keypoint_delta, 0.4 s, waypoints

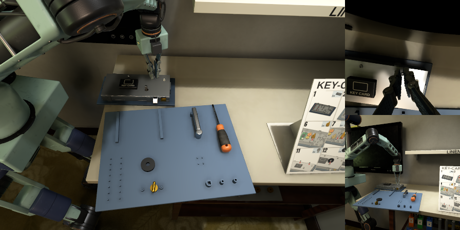R -56 553 607, 1 100 1, 92 -1 40, 8. Base. Camera 613, 2 81 59, 100 -3 0

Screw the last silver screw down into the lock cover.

R500500500507500519491501478 B500500500
